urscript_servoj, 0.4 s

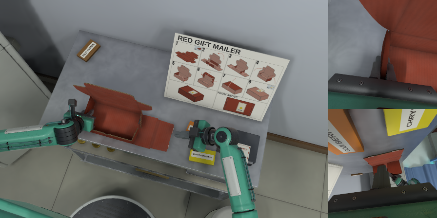R joints 26 40 -34 94 97 -73 109, 545 -170 58, -5 81 -59, -100 -6 1, 0. L joints 29 47 -63 122 7 -76 72, 531 207 31, 67 3 -74, 4 -100 -1, 9. Torso joints 679. Base. Camera 205 -214 1263, 33 10 -94, 31 -95 1
servoj([0.4458, 0.7039, -0.5914, 1.6446, 1.6915, -1.2755, 1.9076]) # right
rq_move(255) # right
servoj([0.5110, 0.8155, -1.1051, 2.1265, 0.1136, -1.3275, 1.2531]) # left
rq_move(234) # left
set_torso([0.679])
set_base([0.000, 0.000, 0.0000])

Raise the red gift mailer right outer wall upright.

servoj([0.4384, 0.6766, -0.6060, 1.6041, 1.6745, -1.2610, 1.8750]) # right
rq_move(254) # right
servoj([0.4800, 0.8830, -1.0741, 2.1380, 0.1554, -1.1638, 1.3362]) # left
rq_move(254) # left
set_base([0.000, 0.000, -0.0004])
